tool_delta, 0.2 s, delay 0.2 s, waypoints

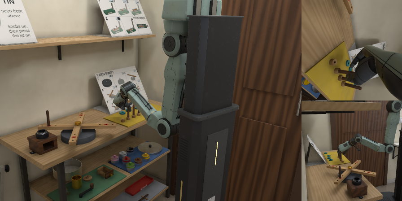R -143 596 1679, 37 74 57, -84 0 55, 13, tips 19 33 149, 21 79 150, 8 52 90, -14 49 79. Base. Camera 1504, 1 30 95, 100 -2 0

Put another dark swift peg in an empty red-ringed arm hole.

R498500518500500500499t500500499i500500500m500500500r500500499 B499500500
